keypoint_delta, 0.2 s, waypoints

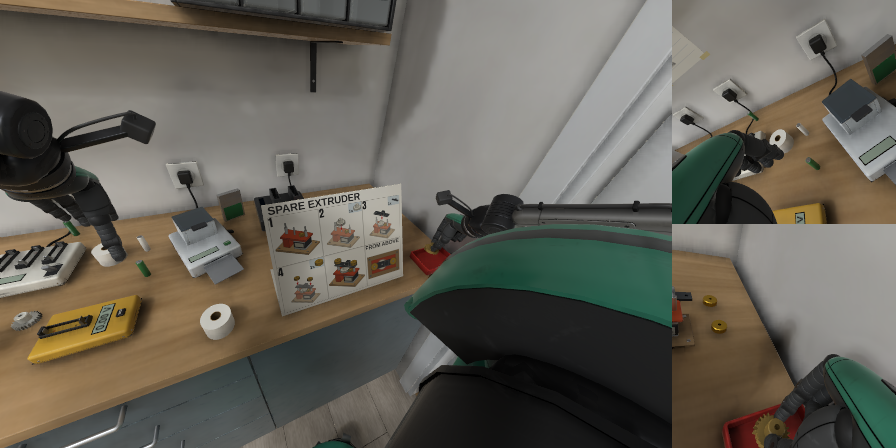R 305 404 463, -23 97 10, 36 -1 93, 5, tips 16 32 125, 16 59 126, 6 45 63, -10 43 56, -22 42 51. L -342 252 275, 0 100 0, 69 0 -73, 96, tips 15 12 123, 21 -106 124, 4 -106 125, -13 -107 122, -28 -104 102. Base. Head -44 33. Camera 477, 4 61 79, 100 -7 0

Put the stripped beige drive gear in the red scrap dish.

R499520493503500504499501494t501513496i502487496m500500500r500500500l500500500 L500499500500500500500501500 B500500500
